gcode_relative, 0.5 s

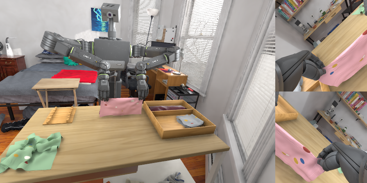R 456 -64 134, 0 0 -100, 100 0 0, 0, tips 13 40 101, 19 47 105, 4 47 105, -11 42 103, -23 43 92. L 457 148 135, 0 1 -100, -100 0 0, 0, tips 14 -36 103, 18 -48 106, 5 -45 105, -11 -40 102, -23 -42 92. Base. Camera 1227 -100 499, -89 27 -37, 25 96 8

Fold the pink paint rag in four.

T1 G91 G1 X-20.8 Y0.0 Z-15.8
T2 G91 G1 X-21.2 Y-0.4 Z-16.3
